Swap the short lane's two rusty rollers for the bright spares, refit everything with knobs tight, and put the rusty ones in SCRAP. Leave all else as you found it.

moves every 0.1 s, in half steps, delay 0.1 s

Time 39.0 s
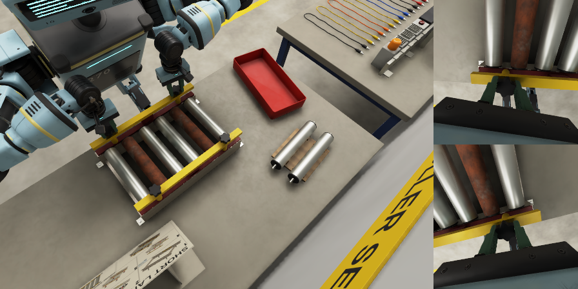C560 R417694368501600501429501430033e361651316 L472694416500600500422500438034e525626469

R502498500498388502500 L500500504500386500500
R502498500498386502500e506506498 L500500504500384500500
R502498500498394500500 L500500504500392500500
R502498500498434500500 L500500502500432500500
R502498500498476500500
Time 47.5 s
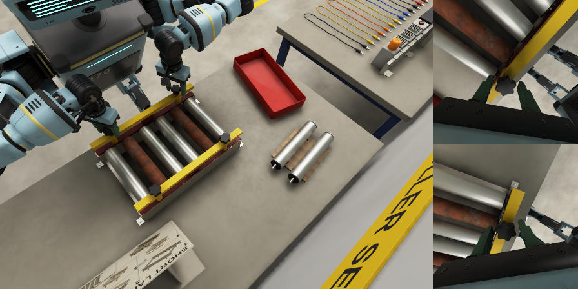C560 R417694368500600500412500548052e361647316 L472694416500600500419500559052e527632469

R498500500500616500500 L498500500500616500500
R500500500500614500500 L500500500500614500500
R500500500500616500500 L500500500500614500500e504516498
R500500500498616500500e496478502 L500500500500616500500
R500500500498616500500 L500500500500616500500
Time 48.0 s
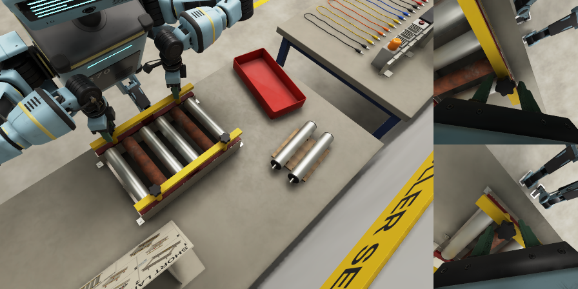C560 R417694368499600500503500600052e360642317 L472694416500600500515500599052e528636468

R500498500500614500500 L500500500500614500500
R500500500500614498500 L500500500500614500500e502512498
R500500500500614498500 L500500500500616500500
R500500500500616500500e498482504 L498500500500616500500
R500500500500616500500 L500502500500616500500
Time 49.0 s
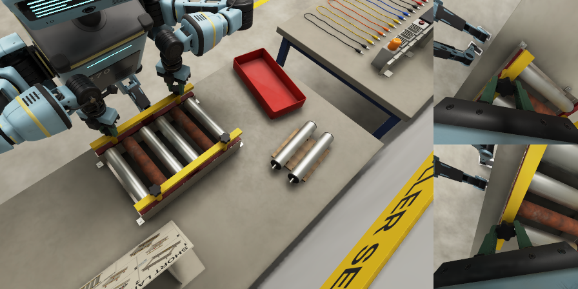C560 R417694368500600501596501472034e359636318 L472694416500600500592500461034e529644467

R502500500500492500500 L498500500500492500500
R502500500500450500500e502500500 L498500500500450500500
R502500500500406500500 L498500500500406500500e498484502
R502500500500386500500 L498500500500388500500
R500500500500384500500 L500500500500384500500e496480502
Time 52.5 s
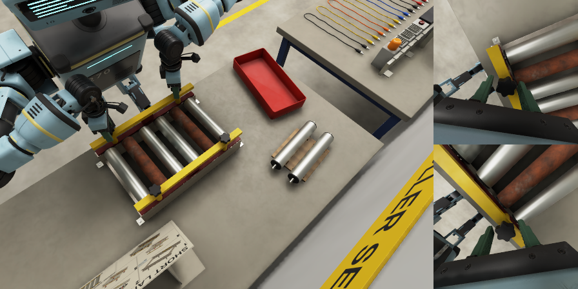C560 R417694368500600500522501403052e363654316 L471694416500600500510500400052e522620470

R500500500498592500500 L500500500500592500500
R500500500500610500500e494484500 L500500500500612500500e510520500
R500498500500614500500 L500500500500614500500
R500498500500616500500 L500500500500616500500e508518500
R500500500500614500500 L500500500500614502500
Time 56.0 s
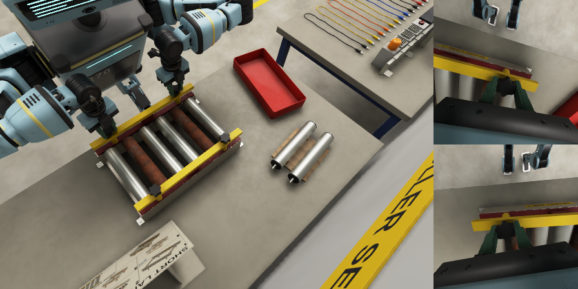C560 R417694368500600500557500582033e360640317 L471693416500600500564500577034e528640467

R500498500502392502500 L502500502500390500500
R500498500502392502500 L502500502500390500500
R500498500502394502500e502514498 L502500502500390500500e496482504
R500498500502394502500 L502500502500390500500
R500498500502392502500 L502500502500388500500
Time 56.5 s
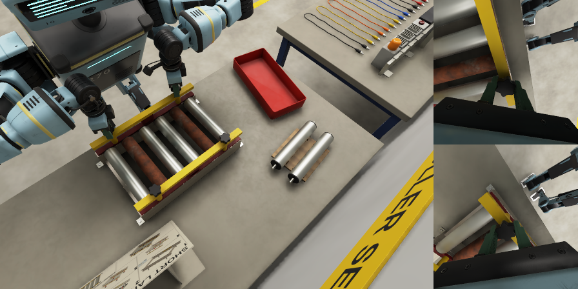C560 R417694368501600500460501592033e360643317 L471693416500600500467500594034e528635468

R500498500500392502500e504510500 L502500502500388500500e498484506
R500498500500392504500 L502500504500390500500
R500498500500394504500 L502500504500390500500e494478506
R500498500500394504500 L502500504500390500500
R500498500500392502500e504508500 L500500504500390500500
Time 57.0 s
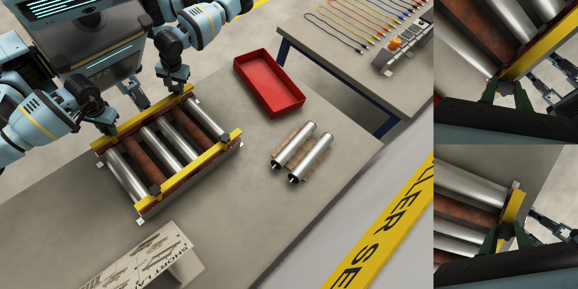C560 R417693368501600500400501505033e361648316 L471693416500600500400500508034e526629469

R500498500500392502500 L500500504500390500500
R500496500498394502500 L500498504500390500500e492476506
R502496500498394502500 L500498504500390500500
R502494500498392502500 L500496504500390500500
R502494500498392502500e508504500 L500496504500390500500e492476506
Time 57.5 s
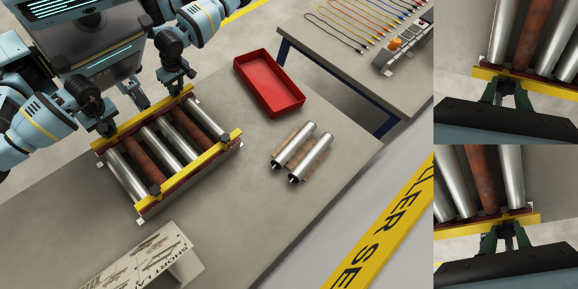C560 R417693368500600501435501424033e362651316 L472693416500600500435500424034e525625470

R502492500498400500500 L500494504500398500500
R502492500498438500500 L500494502500436500500
R502496500498478500500 L500496502500478500500
R500500500 L500500500500496500500
R500500500500500500500
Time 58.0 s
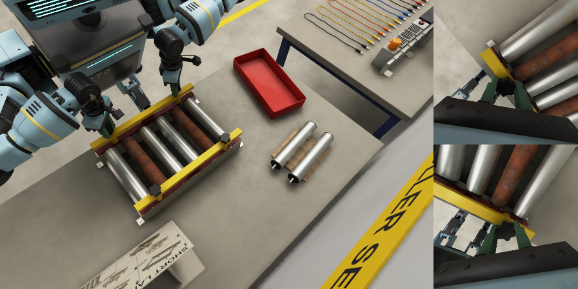C560 R417692368500600500488500401033e363653316 L472693416500600500489500401034e523621471

hold
R500498500 L500496500
R500478500 L500476500e500500506
R500458498500502500500 L502458500e504504512
R494464492500518500500 L518464502500508500500
R486480480500538500500 L538482502500520500500
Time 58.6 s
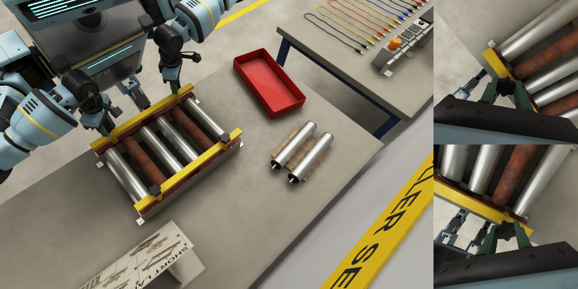C560 R417687367500600500486500401033e362649316 L472687416500600500488500401034e524622473

R476496466500562500500e448492498 L566504500500534500500
R470504456500580500500e430494498 L586520500500544500500
R464512452500594500500e424502502 L600530500500552500500
R460518450500600500500e420508506 L606538502500556498500
R458522450500602502500e422506510 L608544502500558498500
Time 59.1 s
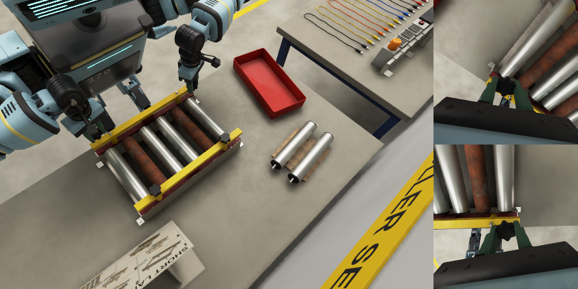C560 R409687357500600500425500434033e344649316 L494690417499600500452500412034e529633486

R456526454500600502500 L606546502500556498500
R454530454498600500500 L606548502500556498500
R452532456498602500500 L606550500500556498500
R450534458500602500500 L604554500500554498500
R450538460500600500500 L600556500498554500500
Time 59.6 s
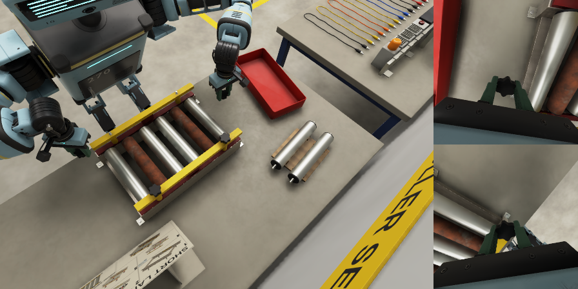C560 R397695344500600500403500524033e322653322 L522704417499600501414500448034e530644493

R446542462498602500500 L598558502498552500500e504524498
R444548464498602500500 L590558500498548498500e504516490
R442560464500600500500 L570556498500538498500
R444570466500596500500 L546552498500526498500
R456576474500574500500 L524552498500514498500
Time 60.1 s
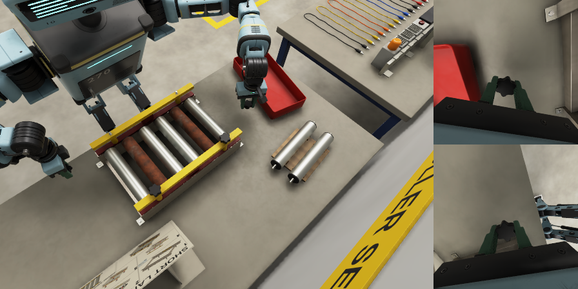C560 R383707335500600500456500590033e307656331 L544718418499600500401499485034e531648491

R472576484500546500500 L508552498
R488568492498522500500 L500532498
R496556500
R500532502500500500500
R502510500
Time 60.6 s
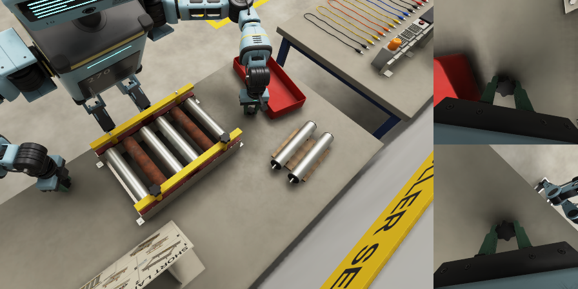C560 R376727331500600500494500600033e301659335 L547727418500600500400500492034e531652489

hold
hold
R502506500500500500519 L500506500500500500519
hold
L500504498
hold
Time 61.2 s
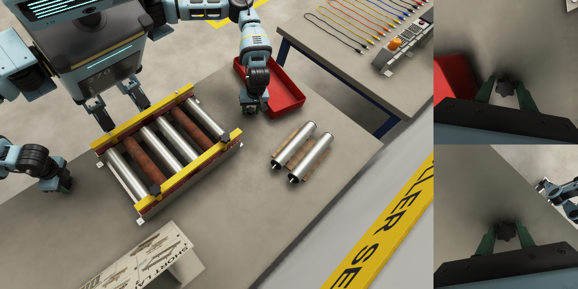C560 R376728331500600500495500600052e301659335 L547728418500600500400500492053e531652489

R500490500 L498490500
R500474498 L500476500
R500462498 L500462500
R500456500 L500456500
R512450500502510500500 L496452492500508502500
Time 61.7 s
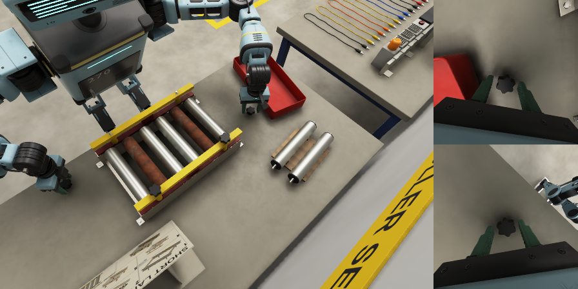C560 R376722331500600500495500600052e300658336 L547722418500600500400500492053e531650491

R534442496502528500500e530492474 L488446478500524502500
R562438488500552502500e558492454 L478440458500546500500
R586438482500574502500e592488440 L468434438500568500500
R604440482500590500500e608488440 L458434424500582500500e496470432
R612442480498598500500e616488446 L456436420500590500500e492466428
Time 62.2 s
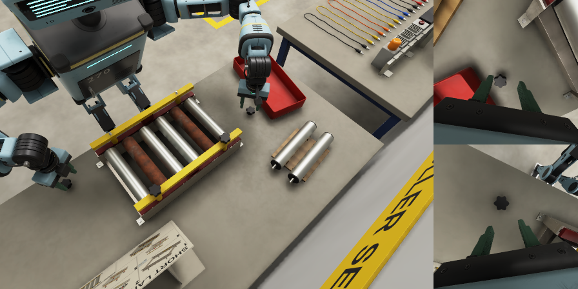C560 R392706328499600500539500592052e319655324 L542706407500600500405500533053e531643480

R614448480498600500500e620482458 L454438416500594500500
R616452480500600500500e618480468 L452444414500594500500
R618456480500600498500e620474480 L450448412500594500500
R616462480498600500500e620474490 L450458412502596500500
R622460478496600498500 L452456410498592500500
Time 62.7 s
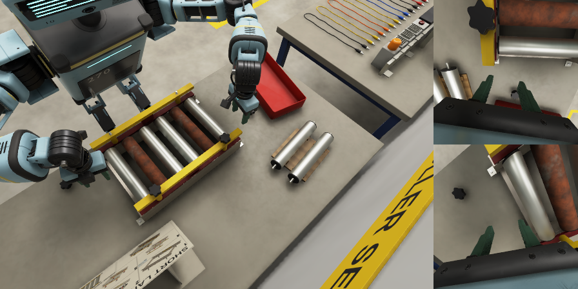C560 R420693323499600501595501532052e345651316 L530692386499600501457499590053e527637462

R620470478498598498500 L452474418500584500500
R618472478498594498500 L460478428500570500500
R614478480498586498500e610474526 L470488446500550500500
R598486482498572498500 L482494468500530500500
R574490486498554498500 L494498488
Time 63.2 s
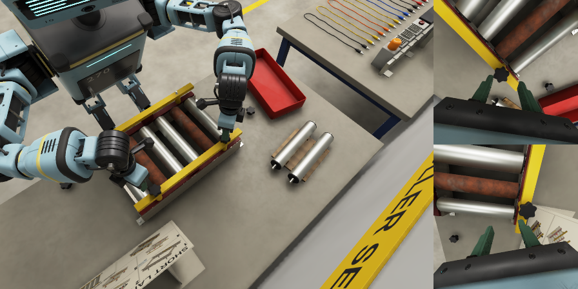C560 R456684317499600501580501440052e383643321 L518684364499600501529499596053e517636440

R544494490498532498500 L500496496498502500500
R516502494498512500500
hold
hold
R500500500500500498500
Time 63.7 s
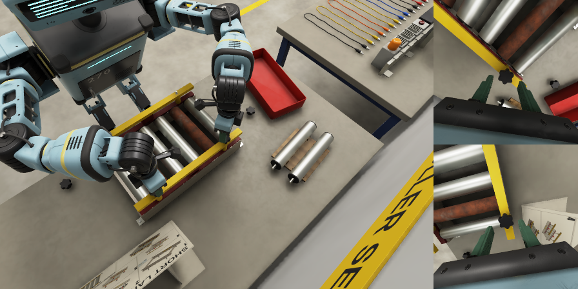C560 R464683315499600500566500425052e389642324 L518683363499600500532500595053e516636439

hold
hold
R498524498 L500524502500500498500
R498548498 L500548502
R500556498500502500500 L502554500
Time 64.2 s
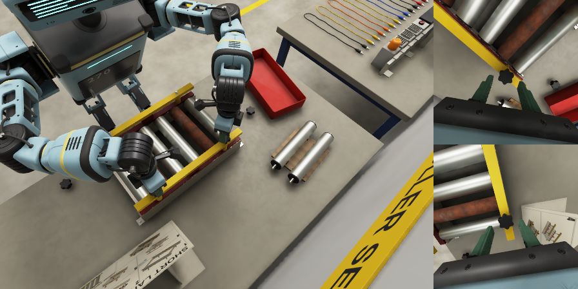C560 R463687315500600500566500425052e388645323 L518687364500600500532500595053e517638440

R500548500 L502546500
R500528500 L500528502
hold
hold
R500500500500500500471 L500500500500502500471
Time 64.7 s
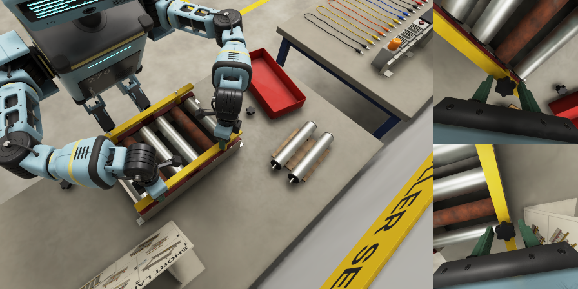C560 R463695315500600500566500425052e388649323 L518695364500600500531500595053e518641440

R500500500
hold
hold
hold
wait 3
R500500500500452500500e498496500 L500498500500458500500
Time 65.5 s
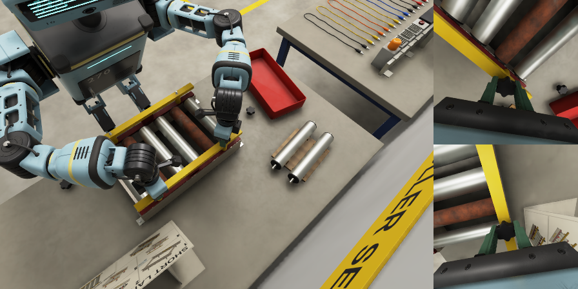C560 R463695315500600500566500425033e388649323 L518695364500600500532500595034e518642440

R500498500500406500500 L500498500500416500500
R500498500500388500500 L500498500498402500500
R500498500500388502500e502500500 L500498500498402500500e500486502
R500498500500386502500 L500498500498400500500
R500498498500386502500 L500498500498402500500
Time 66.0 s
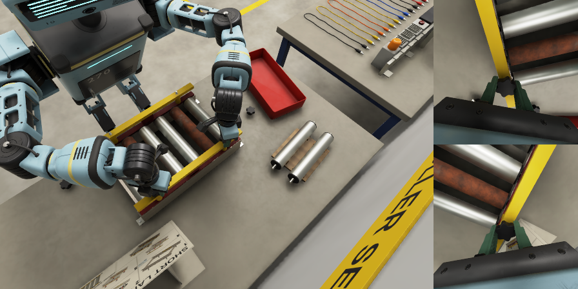C560 R463695315501600500600499502033e387649322 L518695364500600500457500590034e518639440

R500498498500388502500e504494502 L500498500498402500500
R500498498500388502500 L500498500498400498500
R500498498500388502500 L500498500498402498500
R500498498500386502500 L500498500498402498500
R500498500500386502500e506494502 L500498500498402498500
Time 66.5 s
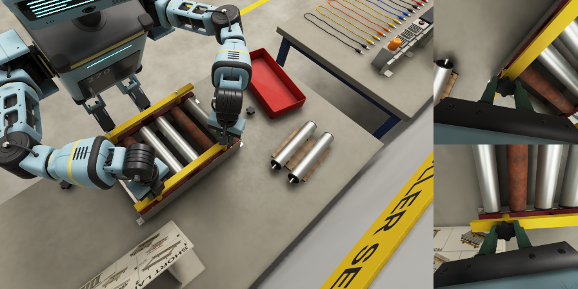C560 R463695315501600500546499589033e387650322 L518695364500600501402500519034e517638440

R500498500500388502500 L500498502498402498500
R500498498498388502500 L500498500498402498500
R500498498498386502500 L500498500498402498500e496482502
R500498498498388502500 L500498500498402498500
R500498500498388502500e504494502 L500498500498402496500
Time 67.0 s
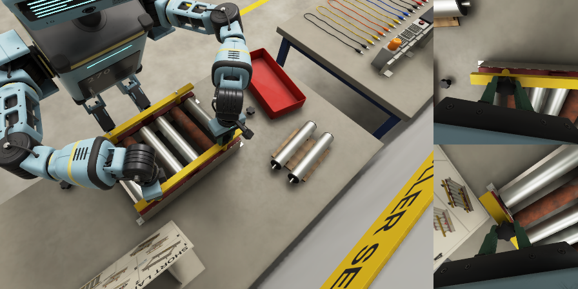C560 R463695315501600501444500583033e387650323 L518695364499600501426500433034e516635440

R500498500498388502500 L500498500498402496500
R500498500498386502500 L500498500498402496500
R500498500498386500500 L500498500498400498500
R500498500498388500500e500496500 L500498500498402498500
R500498500498386500500 L500498500500402498500
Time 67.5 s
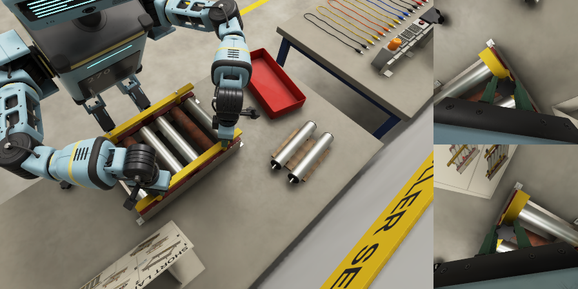C560 R463695315500600501400500492033e388650323 L518695364499600500509500400034e516632440

R500498500498386500500 L500498500500400498500
R500498500500386500500e500496500 L500498500500400498500e492482498
R500498500500394500500 L500498500500408498500
R500498500500434500500 L500498500500444498500
R500498500500476500500 L500498500500480498500
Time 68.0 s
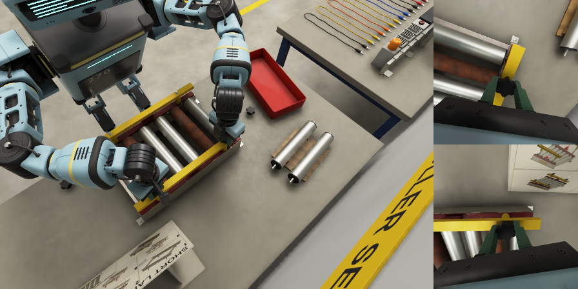C560 R463695315500600500453500412033e388650323 L518695364499600500582501443034e514629439

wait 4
L500496500
hold
hold
R500498500500502500519 L500496500500500498519
hold
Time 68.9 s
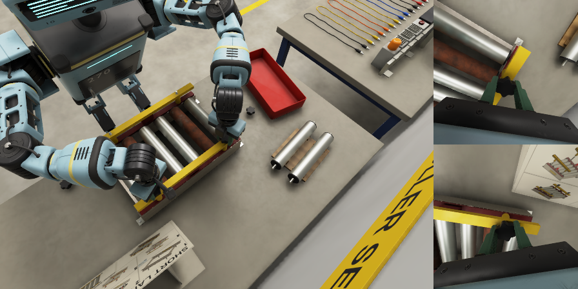C560 R463694315500600500457500410040e388650323 L518695364499600500584500446036e514629440

R498500500500500500500
hold
R500502500500526500500 L500502500500526498500
R500500500500572500500 L500500500500572500500
R500500500500604500500e500496500 L500500502502604500500
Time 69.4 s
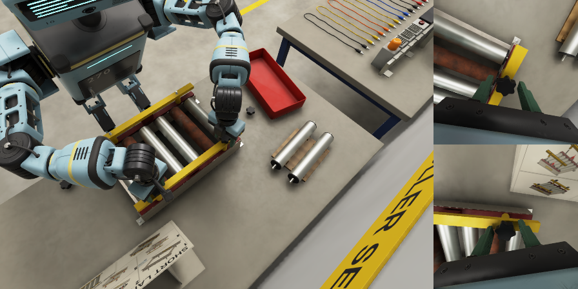C560 R463694315500600500435500424052e388650323 L518694364500600500568500427053e515630440

R500500500498614500500 L502502502502614500500
R500500500498616500500 L500502500502616500500
R500500500500614500500e500498500 L500500500500616500500e504506500
R500500500500614500500 L500500500500614500500
R500500500500616500500 L500498500500614498500
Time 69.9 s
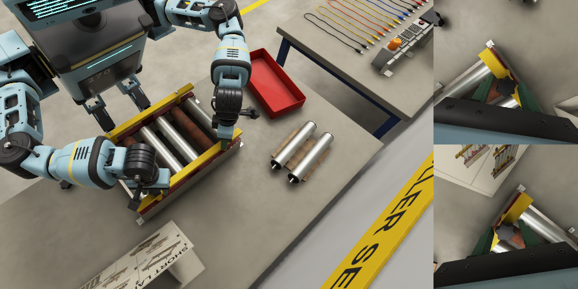C560 R463694315500600500401500510052e388649323 L518694364500600500477500403053e516633440

R500502500500616500500e500498500 L500502500502614498500
R500500500498616500500 L500500500502616500500
R500498500498614500500 L498500500502616500500
R500500500500614498500e502498500 L500500500500616500500
R500500500500616498500 L500502500500616500500
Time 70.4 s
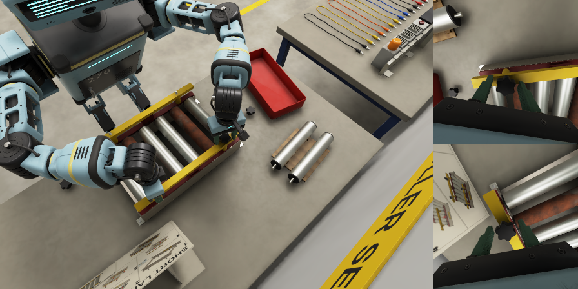C560 R463694315500600500473500596052e388649323 L518694364500600500401500485053e517636440

R500500500500616500500e500496500 L500500500502616500500
R500504500500616500500 L500504502502616500500
R500498498500616500500 L500498500500614500500
R500496500500616500500e500494500 L500496500500616500500e502498500
R500502502500614500500 L500500500502616500500
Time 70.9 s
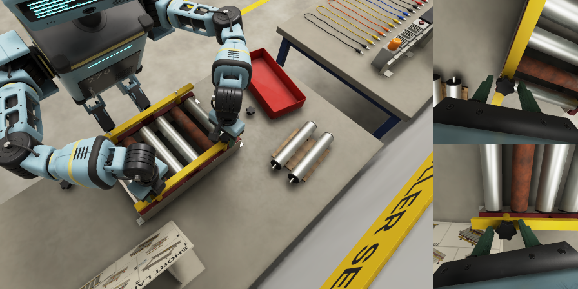C560 R463694315500600500573500568052e388649323 L518694364500600500442500581053e518639441

R500500500498616498500 L500500498502614500500
R500500500500616500500e500498500 L500502500502614500500
R500500500500614500500 L500500500500616500500
R500500500500614500500 L500500500500614500500
R500500500500614500500e500496500 L500500500500614500500
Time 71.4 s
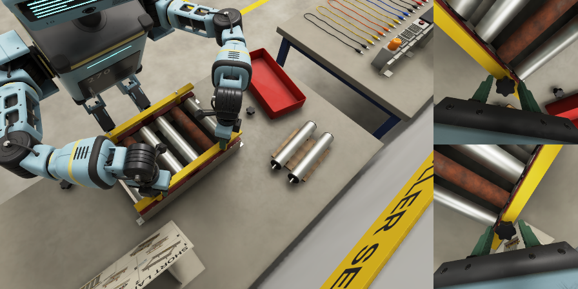C560 R463694315500600500594500467052e388649323 L518694364500600500545500590053e518642440

R500500500498616500500 L500500500502616498500
R500500500498590500471 L500500500502590498471
R500498500500544498500 L498500500500544500500
hold
R500500500 L500500500
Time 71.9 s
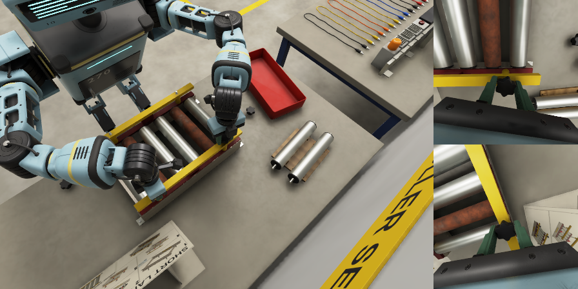C560 R463694315500600500556500417034e387648323 L518694364501600500589500546034e519643440

hold
hold
R500500500500474500500 L500500500500474500500e500492500
R500500500500430500500 L500500500500428500500
R500500500500400500500e500498500 L500500500500398500500
R500500500500390500500 L500500500498388500500
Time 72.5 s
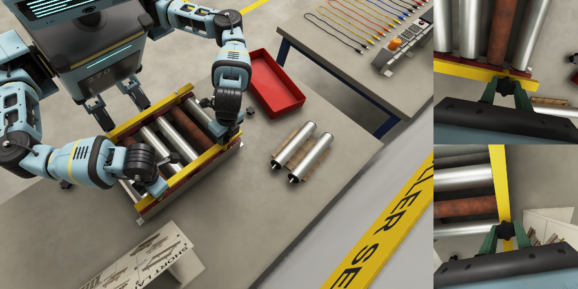C560 R463694315500600500587500450033e387648323 L518694364501600500559499581034e518642440

R500500500500388500500 L500500500498386500500e498488502
R500500500500388500500e502498500 L500500500498388500500
R500500500500388502500 L500500500498386500500
R500500500500388502500 L502500500496386500500
R498500500500390502500 L502500502496386500500
